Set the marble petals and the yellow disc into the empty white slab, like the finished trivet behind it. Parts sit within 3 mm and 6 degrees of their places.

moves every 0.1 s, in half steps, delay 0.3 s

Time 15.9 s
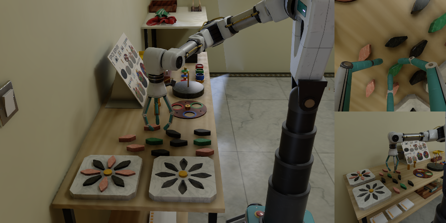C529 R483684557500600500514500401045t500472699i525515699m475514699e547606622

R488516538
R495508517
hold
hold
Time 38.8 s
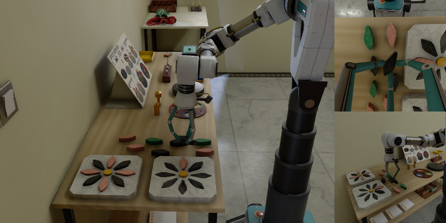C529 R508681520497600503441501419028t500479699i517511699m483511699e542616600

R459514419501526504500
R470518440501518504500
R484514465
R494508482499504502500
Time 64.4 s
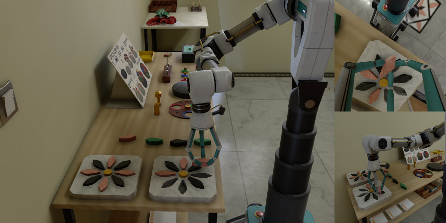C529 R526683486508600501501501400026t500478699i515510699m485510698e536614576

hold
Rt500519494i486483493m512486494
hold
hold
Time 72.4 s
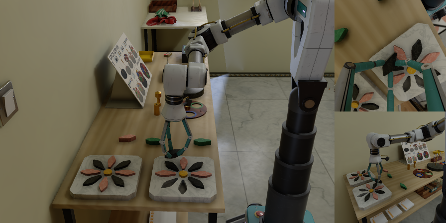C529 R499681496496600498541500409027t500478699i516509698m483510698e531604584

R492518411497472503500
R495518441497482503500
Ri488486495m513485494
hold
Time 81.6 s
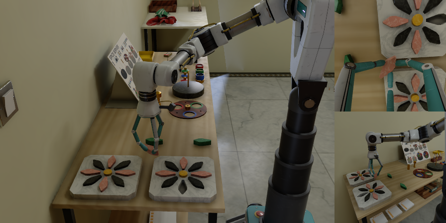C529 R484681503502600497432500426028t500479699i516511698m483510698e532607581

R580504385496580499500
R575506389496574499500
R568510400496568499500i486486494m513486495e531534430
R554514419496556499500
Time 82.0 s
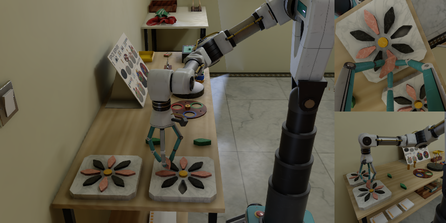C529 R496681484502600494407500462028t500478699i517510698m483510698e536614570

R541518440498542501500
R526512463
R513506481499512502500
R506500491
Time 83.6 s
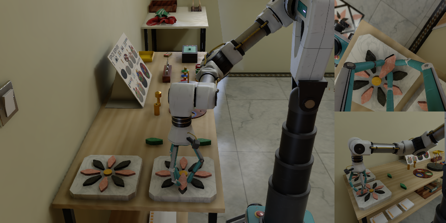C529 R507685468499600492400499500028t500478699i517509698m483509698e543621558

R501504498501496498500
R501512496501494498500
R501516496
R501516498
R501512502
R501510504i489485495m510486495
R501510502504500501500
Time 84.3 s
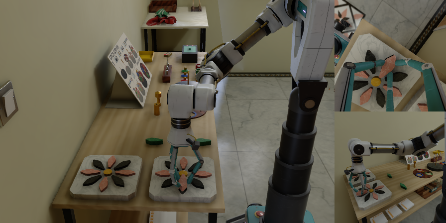C529 R507687468500600492400500498028t500478699i517509698m483509698e543621557

R502510499508500502500
R502510494512500501500
R502508494515500500500
R502506494
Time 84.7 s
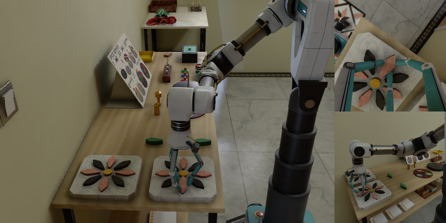C529 R506689468500600493400500497028t500478699i517509698m483509698e543621557

hold
hold
hold
hold
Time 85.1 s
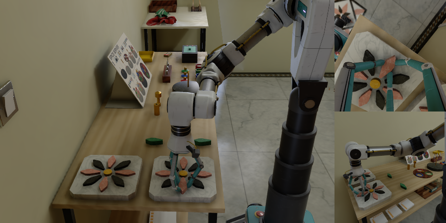C529 R506690468500600499400500497028t500478699i517509698m483509698e543620552

hold
hold
R502496499
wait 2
R501498498t500509498i495493498m505493498
R501500498t500499500i500500501m500500501
Ri501500500m499500500
Rt500499500i501501500m499501500
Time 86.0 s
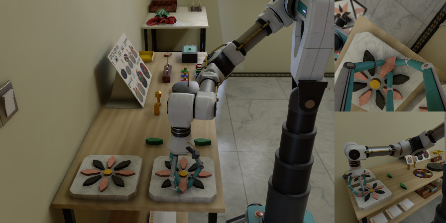C529 R506690468500600500400500497028t500477699i517509699m483509698e543620552

Rt500499499i502501499m498501499
R502496501t500498500i503501500m497501500
R502482501t500497500i503501500m497501500
R502466501t500498500i504502500m497502500
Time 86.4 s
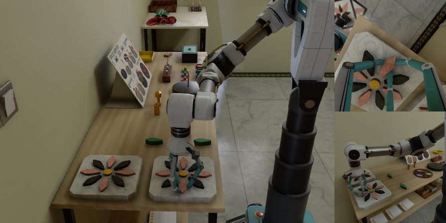C529 R506690468500600500400500497033t500475699i519510699m481510699e543620552

R503444503t500499500i503503500m497502500
R502424507m498502500e478474513
R503402519m499502501e456448532
R504386530i501501501m499501501e437418550
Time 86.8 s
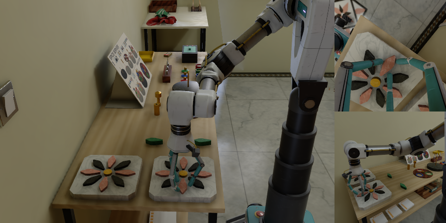C529 R506686468500600500400500497041t500472699i523512699m477512699e542619552

R506384539e430400560
R508390541e440406556
R508408533e453418543
R506428522e465430530
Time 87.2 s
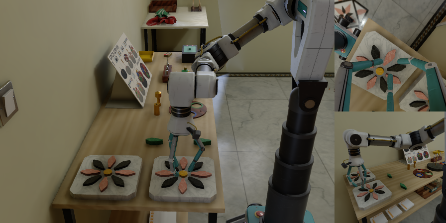C529 R507670472499600499400499497044t500472699i525514700m475514700e534608559

R504454509e477448515
R503476503
hold
R502496499
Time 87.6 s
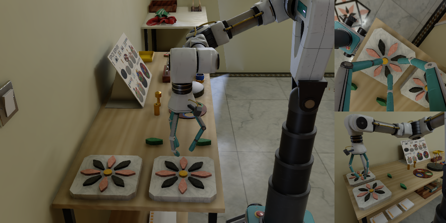C529 R507657476500600500400500497044t500472699i525514700m475514700e528596565

hold
hold
hold
hold
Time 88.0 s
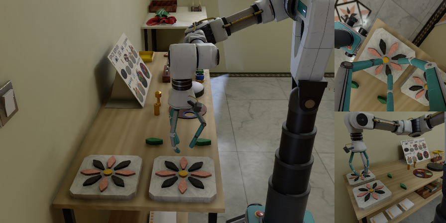C529 R508656476500600500400500497044t500472699i525514700m475514700e527595566

hold
hold
hold
hold
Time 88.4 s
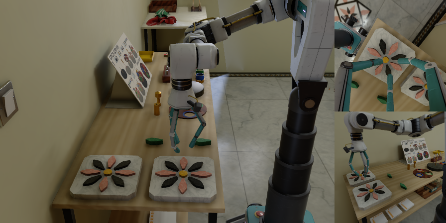C529 R507656476500600500400500497044t500472699i525514700m475514700e527595566

hold
hold
hold
hold
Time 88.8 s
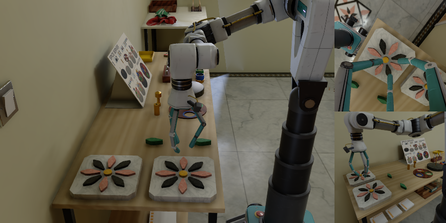C529 R507656476500600500400500497044t500472699i525514700m475514700e527595566

done
